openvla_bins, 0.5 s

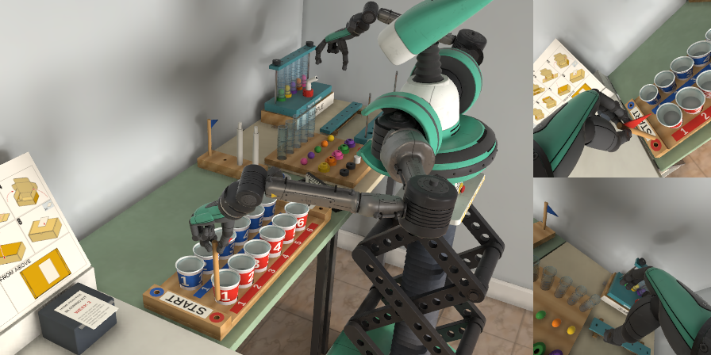R 224 -393 2134, -7 86 51, -87 -30 39, 82, tips 15 -1 124, 24 95 125, 6 95 126, -10 41 66, -22 39 60. L -108 145 1314, -3 87 50, 80 32 -51, 5, tips 16 -36 124, 24 -55 125, 6 -57 125, -10 -41 61, -22 -40 56. Base. Camera 998, 2 -87 -49

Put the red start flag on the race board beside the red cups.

128 128 128 128 128 128 218 128 128 128 128 128 128 128 128 128 128 128 128 128 128 128 128 151 131 128 128 128 0 128 128 128 128 128 128 128 128 128 128 128 128 128 128 128 128 128 128
